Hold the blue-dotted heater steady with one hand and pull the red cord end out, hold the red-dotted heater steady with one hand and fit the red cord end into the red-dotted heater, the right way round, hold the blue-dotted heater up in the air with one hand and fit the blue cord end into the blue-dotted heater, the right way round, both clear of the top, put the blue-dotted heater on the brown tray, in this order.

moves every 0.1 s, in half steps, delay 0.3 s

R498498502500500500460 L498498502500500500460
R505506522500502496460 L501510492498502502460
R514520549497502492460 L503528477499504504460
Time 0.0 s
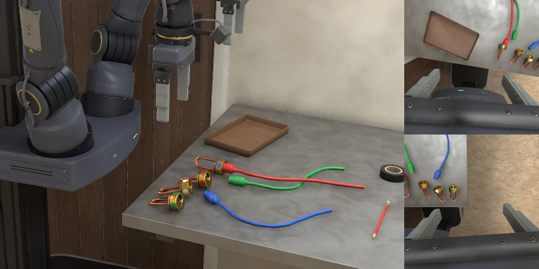C523 R492613544500600500473500404110e423555582 L524604645500600500473500404110e475553706

R522532576495504489500 L505546463497504508500
R525538590494506485500 L508556453495506511500
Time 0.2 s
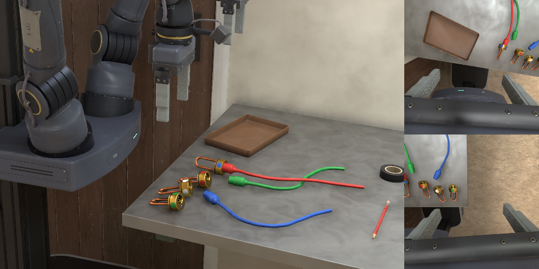C523 R492613544500600500473500404110e423555582 L524604644500600500473500404110e475553706

R528540597496506482460 L509560446496508513460
R528540597496506482463 L507562445496508513460
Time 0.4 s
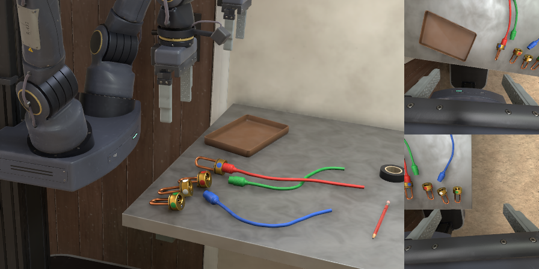C523 R494616550503600499472500404108e421554583 L524608641498600500471499404106e476554704

R530542595494506483500 L507562447495506511461
R528540593494506483500 L507560447495506511500
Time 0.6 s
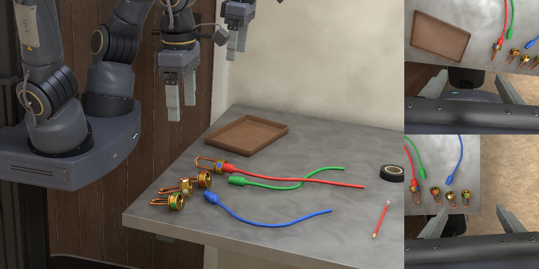C523 R497621560509600496469499405079e418553586 L525615636493600498469496405077e480556700

R528542597494504483500 L507564447496508513500
R528544593494504485500 L506564451498508512500
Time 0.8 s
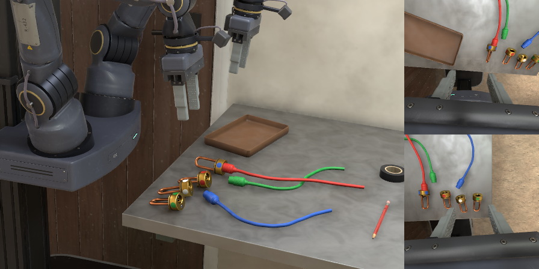C523 R500625570515599494467499406050e416552587 L526621630488599497467494406048e484560694

R530550595494506485500 L504568451497506510500
R530552591494506483500 L502568455495506511500
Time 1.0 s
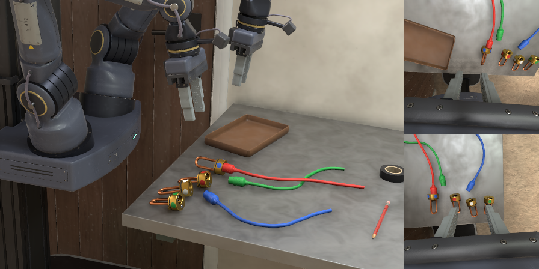C523 R503630580521597491465499406049e415552588 L527628624484599496465491407031e488564689

R529558587494506483500 L499572460496508513500
R530564579494506483500 L496572466498508512500
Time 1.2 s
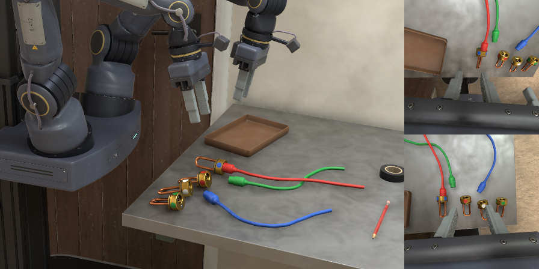C523 R506635590526596488464499407049e417552588 L528635618479598497463489408031e492569684

R529574567494506485500 L491572473497506510500
R526578545494506485500 L490566481497504510500
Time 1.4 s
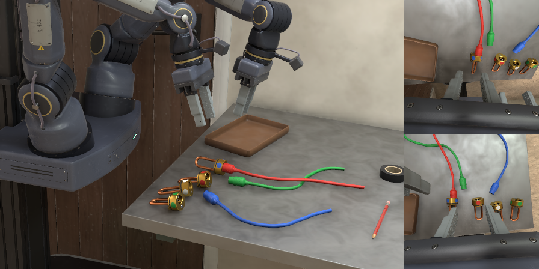C523 R509640597530594486462499408049e421552588 L528641614476597496461486409031e495574679

R519576524494506487500 L489556489499504508500
R515564504495504491500 L489546495499504506500
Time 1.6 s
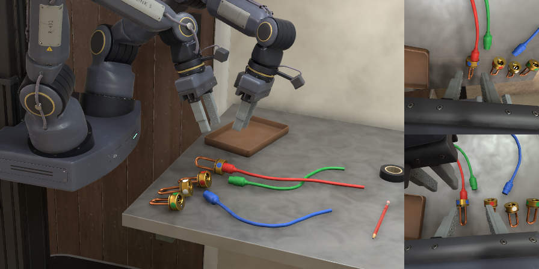C523 R513648607537591482460499409049e429553589 L528651610470595496459483410031e498581675

R508542497497502494500 L492530497
R502518498
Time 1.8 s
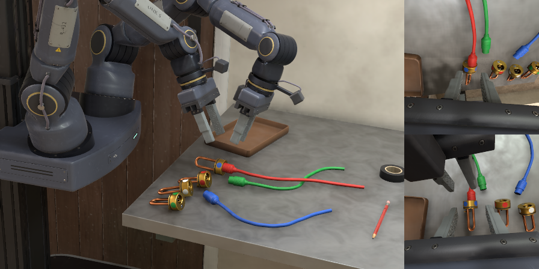C523 R516657611541589479458499409049e438554591 L527657608466594496458481411031e500585673

hold
hold
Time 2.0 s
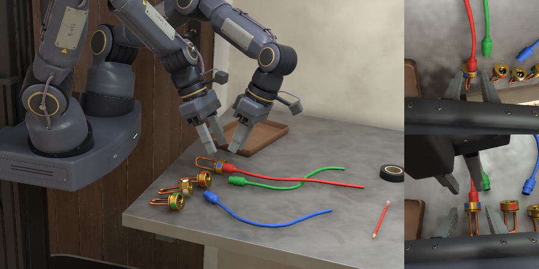C523 R517663611543587477456498410049e445556593 L526662607465593496457480412031e501588671

L498498502
hold
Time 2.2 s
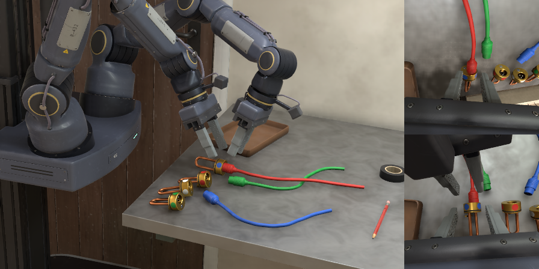C523 R517665611544587478456499410049e448556593 L526663607465593496457480412031e502588671

hold
R498496502 L497496504
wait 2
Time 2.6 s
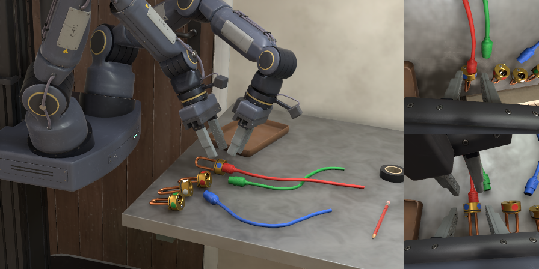C523 R517665611544587478456499410049e447556593 L526663607465593496457480412031e502588671

hold
R502516500500500498500 L496516499
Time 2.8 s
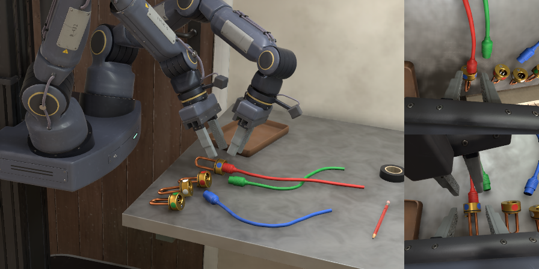C523 R517664611544587477456499410049e447556593 L526663607465593496457480412031e502588671

R504532498502500498500 L492532497
R506542497e538518495 L491542495498500500500
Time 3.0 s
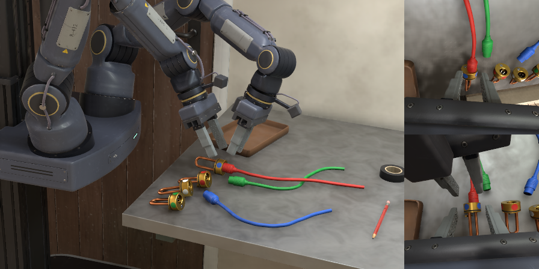C523 R517664611544587477456499410049e447556593 L526662608465593496457480412031e502588672

R506540497502500498500 L491540495
R506536497 L490534497
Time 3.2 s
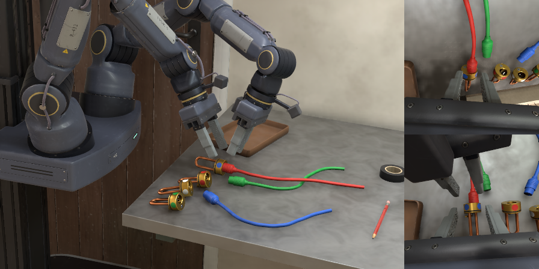C523 R517665611544587477456499410049e448557594 L525664607465593496457480412031e502588671

R504526498 L492524497
R500512500 L496512500
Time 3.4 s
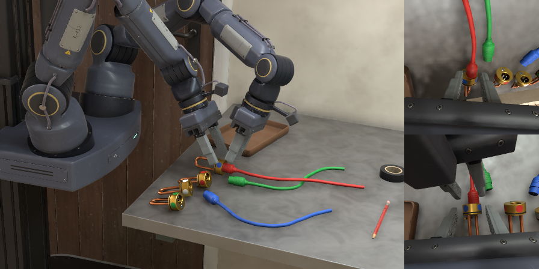C523 R518670610544587478456500410049e452558593 L525668607465593495457480412031e502589671

L498504500
hold
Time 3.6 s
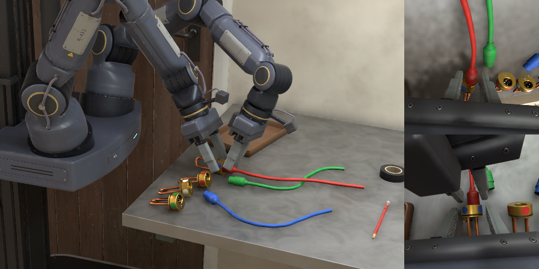C523 R519674610545587479456500410049e456560593 L524672606464593495457479412031e503591670

R500498502500500500460 L498498502500498500469
R500498502500500500460 L498498502
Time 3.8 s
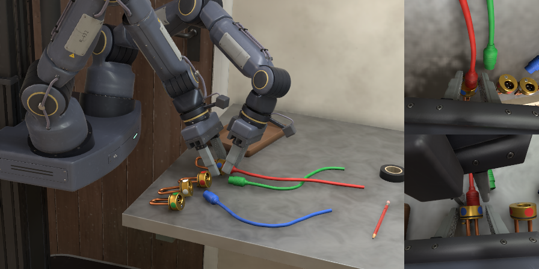C523 R519676609545587479456500410049e457561593 L523674606464593495457479412031e503591670

R498498500500500500460
R498498500
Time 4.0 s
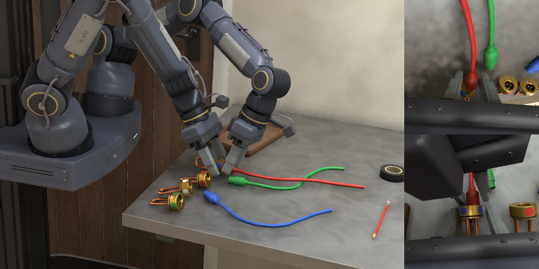C523 R519676609545587479456500410049e457561593 L523674606465593495457479412031e503591670

hold
R498500502498500500462
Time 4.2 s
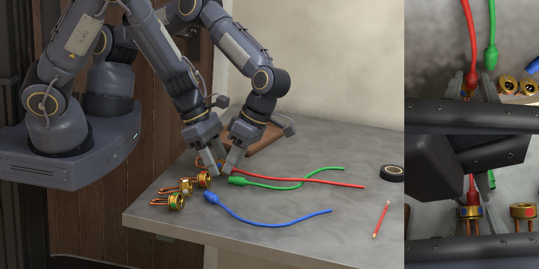C523 R519676610545587479456501410049e457561593 L523674606465593495458479412031e503591670

hold
hold
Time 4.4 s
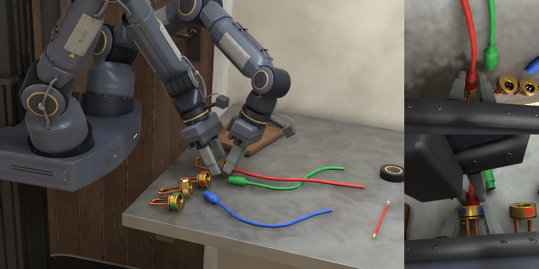C523 R519676609545587479456501410038e457561593 L523674606465593495458479412021e503591670

hold
hold
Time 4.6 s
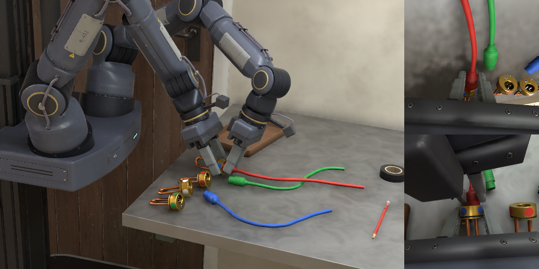C523 R519676609545587478456500410037e457561593 L523674606464593495458479412020e503591670

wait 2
R494500503 L502498500500500498500
R493500505500500502500 L506498497500500496500
R489500505502500504500 L511500495498500496500
R487500508 L519500494
L527498491497498494500
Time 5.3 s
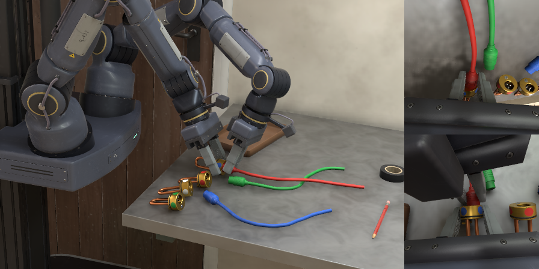C523 R519676609545587478456500410037e457561594 L523674606465593495458479412020e503591670

R489500507 L535498488
R493498505500498500500 L535498488497498494500
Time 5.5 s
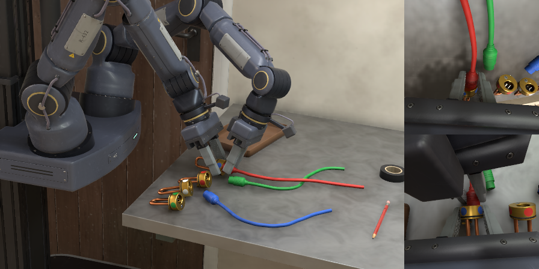C523 R519676609545587479456500410037e457561593 L523674606464593495458479412020e503592669

R504498500498500498500 L515500494500500502500
R506498499 L506498497
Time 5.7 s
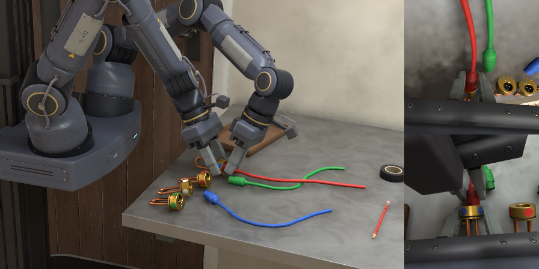C523 R519676609545587479456500410037e457561593 L526674604465593495458479412020e503594669

L500498500
hold
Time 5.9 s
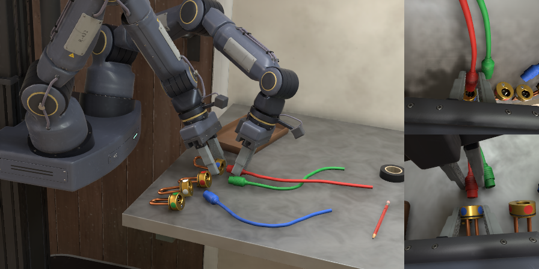C523 R519676610545587479457500410037e457561593 L529674603466594494458479412020e504596667

hold
R500498500500500500512 L498482502496502500500
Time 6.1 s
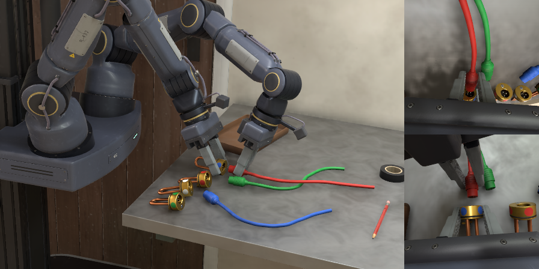C523 R519676609545587478456500410037e457561594 L529674603465593494458479412020e504598667

L498466500490502501500
L498462496478502503500
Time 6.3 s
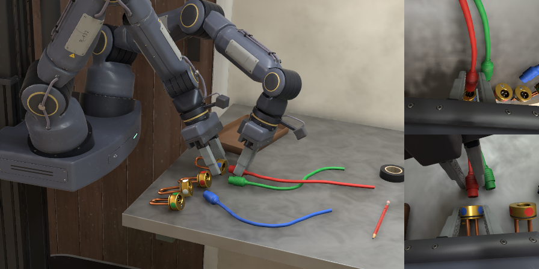C523 R519676609545587478456500410037e457561594 L529674603465593494458479412020e504598667

L493472491470502506500
L490478485464502504500
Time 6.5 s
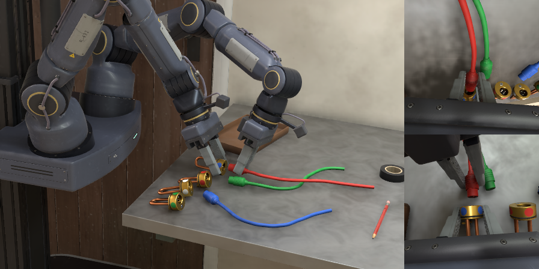C523 R519676609545587478456500410037e457561594 L529672603465593493457477412020e504597667

R498496502 L490484481464502504500
R493478505 L487486477464502504500
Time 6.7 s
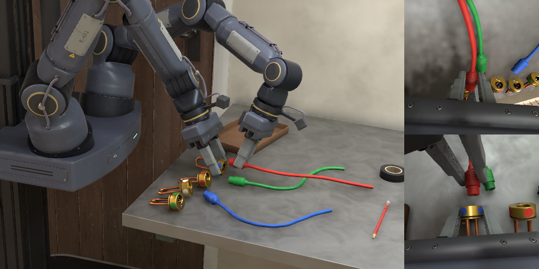C523 R519676609545587478456500410037e457561593 L529669602464592488457472414020e505594670

R488456501498498498500 L487488475465502506500
R480444482492498497500 L487490475464502504500
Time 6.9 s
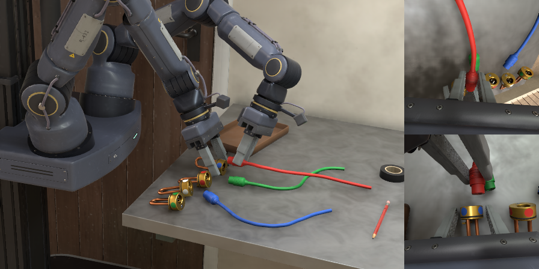C523 R519676609545587478456500410049e457561593 L528666600462588473457457420020e506591675

R471446461486498498500 L487492477464502504500
R465464446484498498500 L485492476464502504500
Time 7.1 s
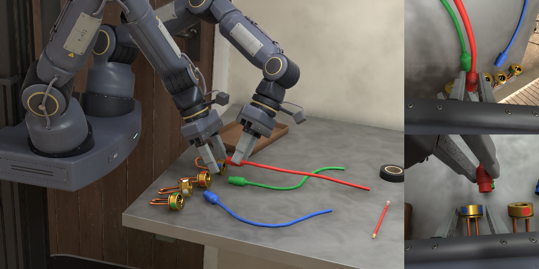C523 R519674610545587478456500410049e456560593 L527666598460585465457450425020e508590680

R462486438486496498500 L487492475464502504500
R465498444488498498500 L487494475464502504500
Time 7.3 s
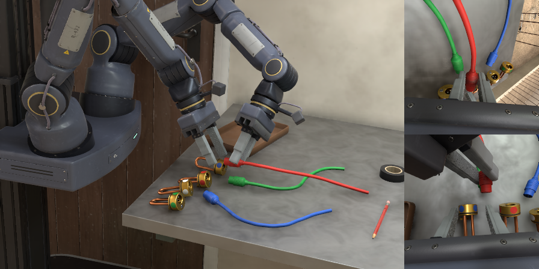C523 R516667607546585475457497410049e450557593 L526665595458578453458437434020e511590683

R472500457490498499500 L487494477464504504500
R485500478 L485494478464504504500
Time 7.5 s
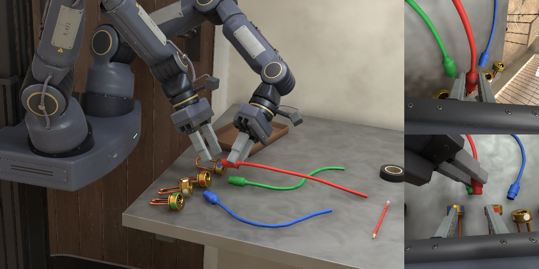C523 R513664601547583471458492409049e443555592 L524664592456570444459429443020e513592687

L487494479466502504500
L492496487478500503500
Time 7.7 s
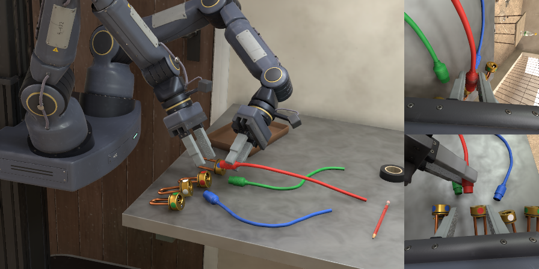C523 R509664595548582468459489409049e439554590 L523663589455562436459421453020e516595690

hold
hold
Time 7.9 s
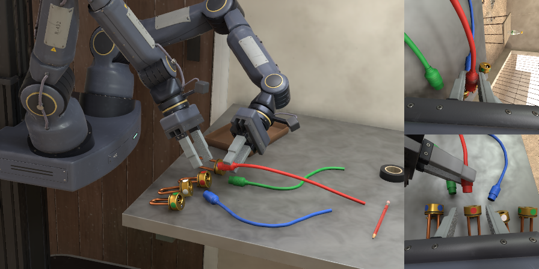C523 R508664593548581468460488409049e438554590 L522663587453552429460416464020e519599693

hold
hold
